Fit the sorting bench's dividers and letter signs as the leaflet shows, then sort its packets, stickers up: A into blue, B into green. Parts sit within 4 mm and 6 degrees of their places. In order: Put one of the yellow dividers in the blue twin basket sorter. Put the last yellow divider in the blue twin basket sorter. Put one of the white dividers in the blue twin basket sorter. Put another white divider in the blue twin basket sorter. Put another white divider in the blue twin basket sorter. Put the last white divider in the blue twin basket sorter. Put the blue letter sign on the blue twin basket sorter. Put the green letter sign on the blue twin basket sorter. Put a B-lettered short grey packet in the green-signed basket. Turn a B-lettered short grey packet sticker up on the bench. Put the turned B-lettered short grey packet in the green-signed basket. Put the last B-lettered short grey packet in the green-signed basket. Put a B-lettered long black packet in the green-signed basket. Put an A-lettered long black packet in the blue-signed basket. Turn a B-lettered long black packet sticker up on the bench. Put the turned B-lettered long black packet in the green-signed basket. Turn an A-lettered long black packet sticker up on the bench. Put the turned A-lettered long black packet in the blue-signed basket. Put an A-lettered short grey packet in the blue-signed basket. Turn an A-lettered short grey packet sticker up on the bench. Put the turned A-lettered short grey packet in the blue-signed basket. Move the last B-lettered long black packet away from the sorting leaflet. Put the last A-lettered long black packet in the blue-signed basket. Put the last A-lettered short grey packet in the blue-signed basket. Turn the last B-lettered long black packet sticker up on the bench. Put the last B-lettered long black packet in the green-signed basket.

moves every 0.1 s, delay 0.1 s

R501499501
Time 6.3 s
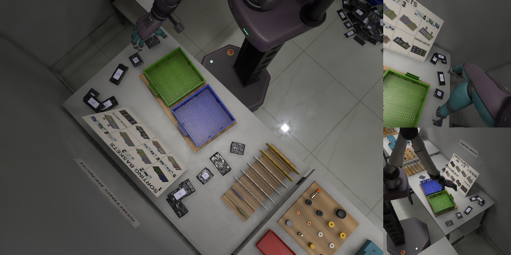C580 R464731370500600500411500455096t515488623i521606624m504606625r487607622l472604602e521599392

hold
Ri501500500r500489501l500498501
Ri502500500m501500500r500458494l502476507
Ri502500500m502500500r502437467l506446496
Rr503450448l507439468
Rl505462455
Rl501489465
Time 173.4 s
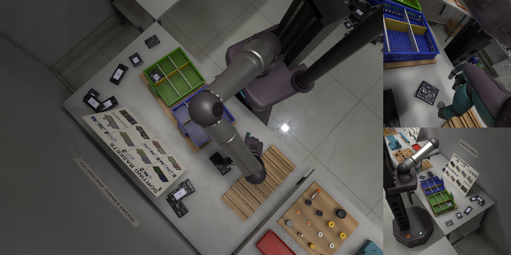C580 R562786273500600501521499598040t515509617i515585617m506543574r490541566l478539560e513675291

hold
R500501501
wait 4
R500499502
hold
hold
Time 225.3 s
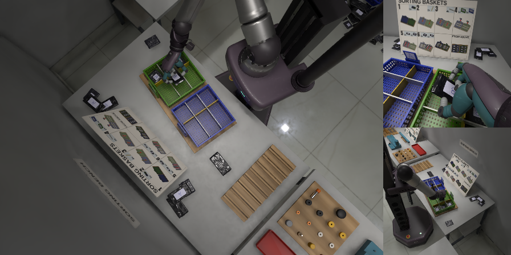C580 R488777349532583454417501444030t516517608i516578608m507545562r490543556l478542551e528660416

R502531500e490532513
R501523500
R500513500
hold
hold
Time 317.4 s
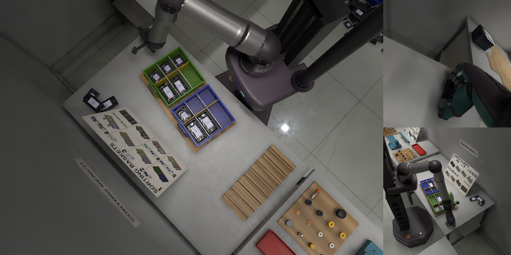C580 R447805407500600500448500585032t515514609i516577609m507545563r490542557l478541551e490670375

R501498500
R501495500
R501491500t502509499i501493498r500501499l500501500
R501487500t501507499i500494499r500501500
R502485500t501506499i501495499m500500501r500500501l501500501
R501488500
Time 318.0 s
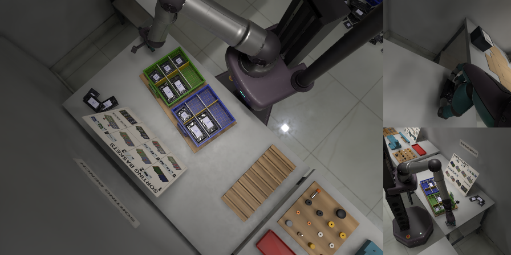C580 R447802407500600500447500585031t516515609i516577609m507545563r490543556l478542551e491667374

hold
hold
Rt500507498i501493498
hold
R501497500t500509498i501492497
R501485500
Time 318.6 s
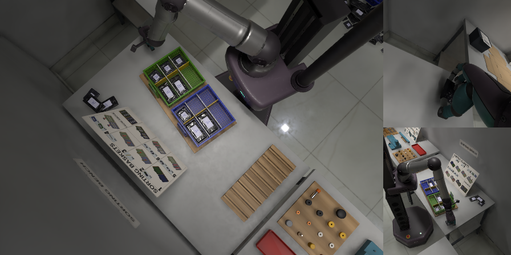C580 R447800407500600500447500585031t516515609i516577609m507545564r490542557l479541552e492665373

R501470499t501510498i501491497m500500499r499501499l500500499
R500455498499499501500e521465489
R499447495497498502500
R497445491494497505500
R495447485490495507500
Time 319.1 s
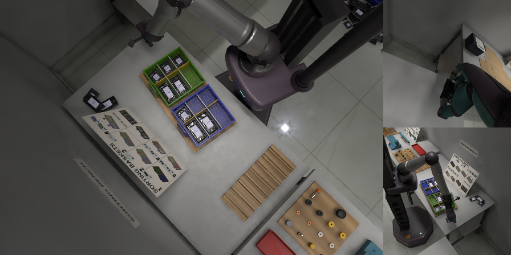C580 R446784406498600498446501584030t516515609i516577608m507545563r490543557l478541551e501650369

R493453482488494508500
R491458481487493509500
R491462481487493509500
R492463481487493509500e520481486
R492464481487493509500e516484479
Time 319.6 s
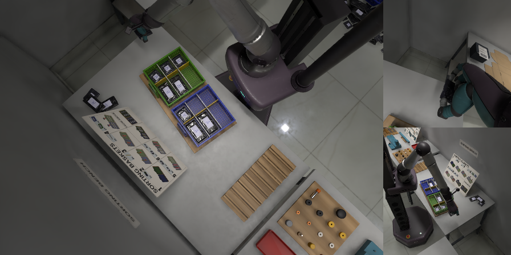C580 R442765398488597481439508579030t516515609i516577608m507545563r490543557l478541551e512640369

R492464481487494509500e516486484
R491464482487494509500
R492463482487494509500
R491464482487493509500
R491466481487493509500
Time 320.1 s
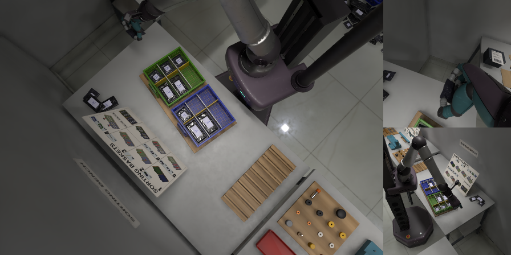C580 R438749389478589461430513570031t516515609i516577608m507545563r490543557l478541551e520633363

R491470481486493509500
R491474481486493510500t499510497i501492498r500500499
R491479480486493510500
R490482481487494510500
R490485481487494509500
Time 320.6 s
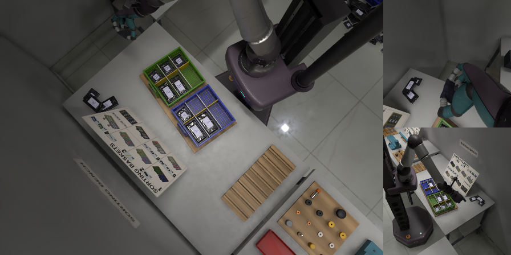C580 R433736379472575441421516559030t516516609i516577608m507545563r490543556l478541551e525631366

R490488481487493509500
R490491481487493509500
R490494480486493510500
R491496480486494510500
R491498480487494510500
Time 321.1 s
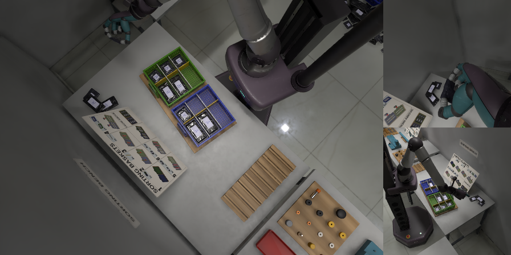C580 R428730369469555423412515546030t515516608i516577608m507545563r490543556l478541551e521635372

R490499481487494509500
R490501480487493509500
R490504480487493509500
R490506480487494510500
R490510480486494510500
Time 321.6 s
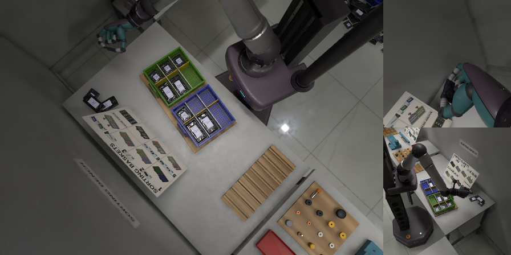C580 R423729360471537412407511535030t515516608i516577608m507545563r490543556l478541551e514641377

R490514480486494510500
R490522479486493509500
R490530480487494509500
R492540483489495508500
R495548488492496506500
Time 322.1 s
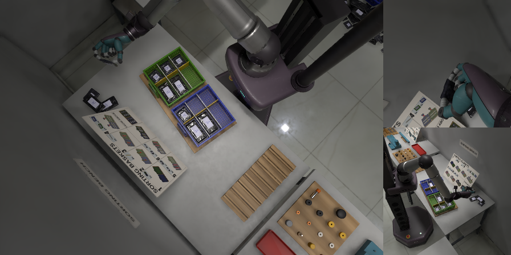C580 R418737350477513404403504524031t515516608i516578608m507545563r490543556l478541551e502657385

R498552493
R500554496
R501553498e482548503
R501554499e484548501
R501554500
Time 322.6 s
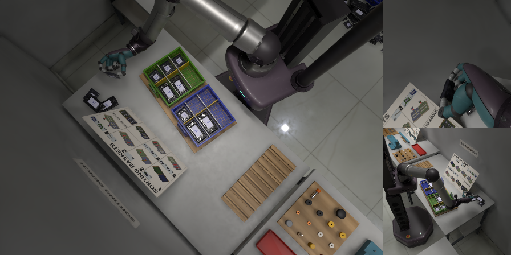C580 R417759347480505402402500520031t515516608i516578608m507545563r490543556l478541551e491680390

R501552500
R502546500
R502538499
R501531499
R501524499
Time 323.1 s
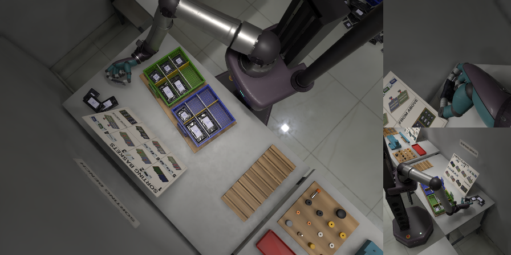C580 R417781347480505402402500520030t515516608i516578608m507545563r490543556l478541551e487700390

R501515500
hold
R501501500
hold
hold
hold
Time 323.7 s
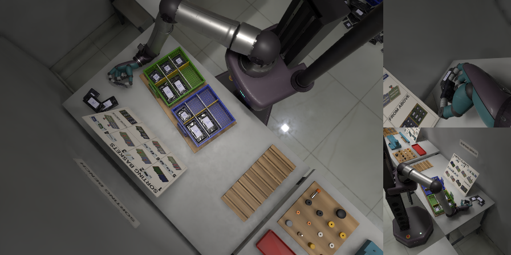C580 R417788347480506402402500520030t515516608i516578608m507545563r490543556l478541551e486707390

hold
R501498500
hold
hold
R502499499
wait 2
R502500507
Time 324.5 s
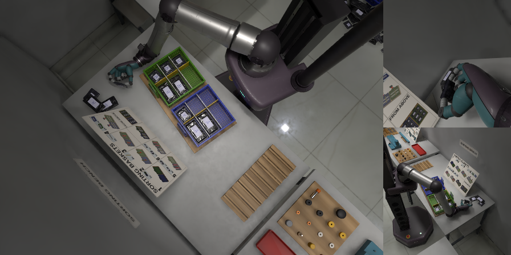C580 R417788347480506402402500520030t515516608i516578608m507545563r490543556l478541551e486707390

R504501516
R508504532
R511506543t501507499i501493499
R512506552t500502500i500498500e510513519
R512504554t500499502i500501502e511511518
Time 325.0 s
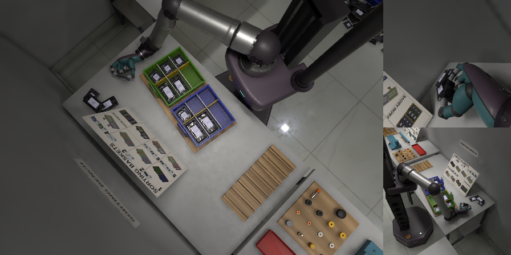C580 R419790359480506402402500520031t515516608i516578609m507545563r490543556l478541551e488708394

R512502552t499497505i499503505e511511518
R512498548502500500500t499494508i499506509m500500501r500499501l500500501e511505518
R509490535511500498500i500505507m500499505r500498503l500500503
R506482522523500496500t500496503i500503503m500500506r500498506l500499503
R502482509532500494500m500500506r500500505l501498505
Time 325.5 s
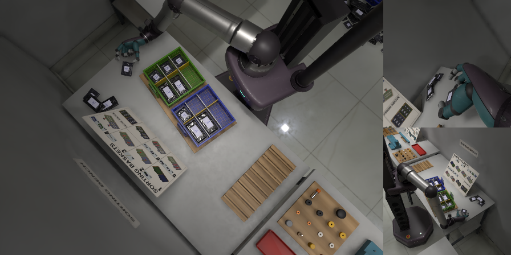C580 R423789380480513403402500520039t515510617i515584618m507544566r490541558l478541553e493710402

R501488501537500492500i500501500m500500506r500500503l500499503
R499494497538500492500m500499505r500500502l500500503e490439458
R499496496539500492500r500500502l500500502
R499497495539499492500r500500502
R499497494539499491500r500500502l501500501
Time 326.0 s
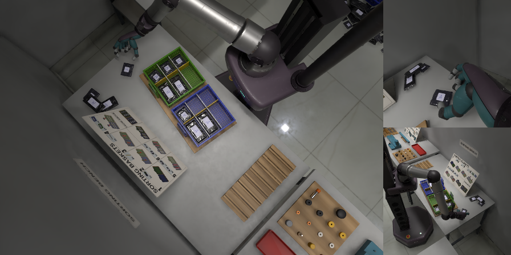C580 R423788381484565426402500521041t515509617i515585618m507544574r490541564l478540558e490682389

R499497493539500491500l501500501
R499498493539500492500r500499501
R499499493538500492500r500499501
R499500493536500492500l500499501
R499500494529500494500
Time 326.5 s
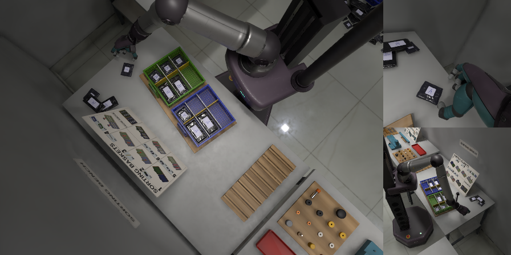C580 R423788380495597475402500520041t515509617i515585618m507544574r490540566l479540559e489666364

R499500495522500495500
R500500498513500497500
R500500499
hold
hold
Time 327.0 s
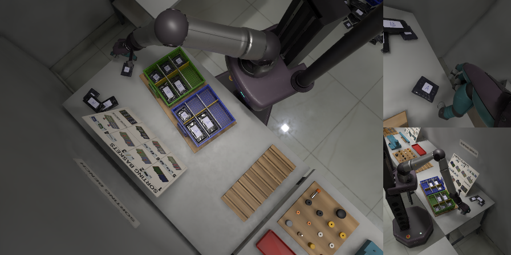C580 R422789380500600500402500520041t515509617i515585618m507544574r490540566l478539560e489665346

hold
hold
hold
R501501500
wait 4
R501499499
R502499498 B500499500
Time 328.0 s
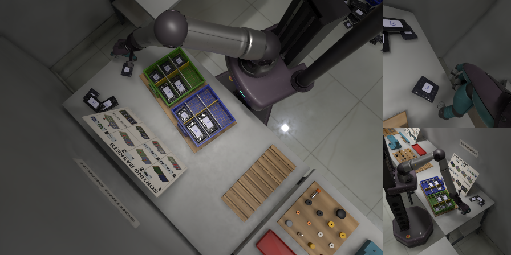C580 R422789380500600500402500520041t515509617i515585618m507544574r490540566l478539560e489665345

R503499497 B501497500
R504499497 B501496500
R504500496 B501495500
R506499495 B501494500
R507499494 B502492500
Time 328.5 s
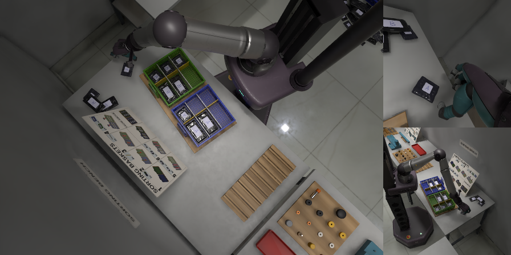C580 R422789380500600500402500520041t515509617i515585618m507544574r490540566l478539560e488665345

R507499493 B502491500
R507500492 B503491500
R509500491 B503490500
R510500490 B503489500
R510499489 B503488500
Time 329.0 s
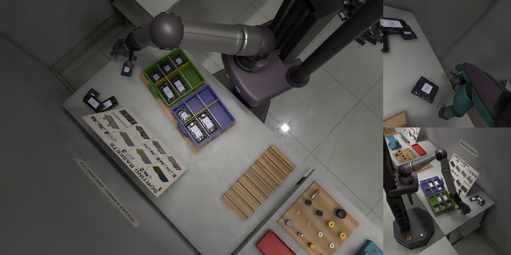C580 R422789380500600500402500520041t515509617i515585618m507544574r490540566l478539560e486665344

R511499489 B503488500
R511499488 B503487500
R512500488 B503486500
R512500487 B504485500
R513500487e505500485 B504485500
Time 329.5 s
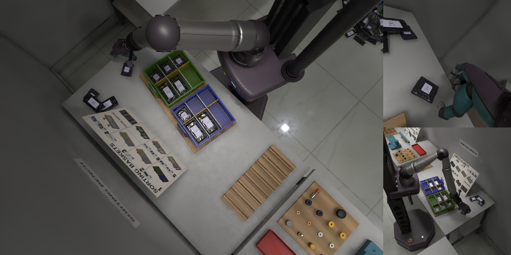C580 R422789380500600500402500520041t515509617i515585618m507544574r490540566l478539560e483665342

R513500486e506498485 B504485500
R514499486e507498484 B504484500
R514499485e507499483 B504483500
R514500485e508499483 B504483500
R514500485 B504484500
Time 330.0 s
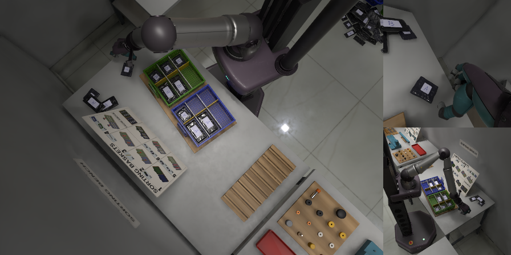C580 R422789381500600500402500520041t515509617i515585618m507544574r490540566l478539560e480664341

R514500485 B505484500
R515499485 B505483500
R514499485 B504483500
R514500485 B504483500
R514499485 B504484500
